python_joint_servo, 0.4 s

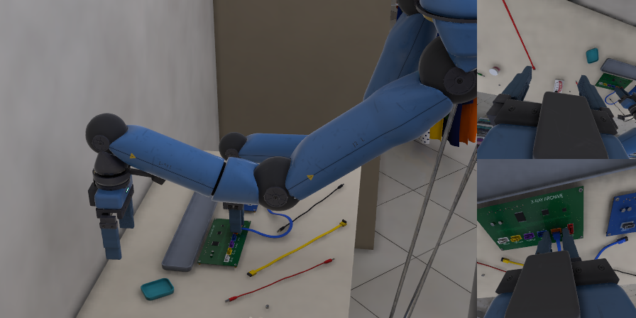R joints 2 10 80 0 -90 3, 496 -233 32, 0 0 -100, -9 -100 0, 25. L joints -2 45 67 0 -112 2, 671 193 279, 0 0 -100, 0 -100 0, 94. Torso joints 801. Base. Camera 300 1333 1083, 10 -87 -48, -99 -10 -3
right.servo_j([0.042, 0.171, 1.397, 0.000, -1.569, 0.044])
right.gripper.move(0.025)
left.servo_j([-0.038, 0.789, 1.173, 0.000, -1.962, 0.038])
left.gripper.move(0.094)
torso.move(0.801)
base.move(0.000, 0.000, 0.000)

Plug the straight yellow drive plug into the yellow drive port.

right.servo_j([0.041, 0.165, 1.450, 0.000, -1.617, 0.044])
left.servo_j([-0.038, 0.788, 1.174, 0.000, -1.962, 0.038])
